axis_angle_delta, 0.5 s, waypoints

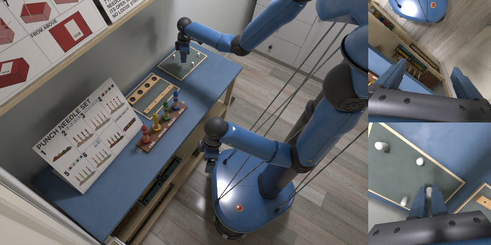R 453 -499 77, 0 0 -100, -13 99 0, 14. L 353 161 183, 0 0 -100, 0 100 0, 94. Base. Camera 472 628 1143, -2 -55 -84, -100 -1 3

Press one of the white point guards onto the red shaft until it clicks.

right position: 6.9 17.5 6.7; gripper: 0.0
left position: 0.0 0.0 0.0
base: 0.0 0.0 0.0
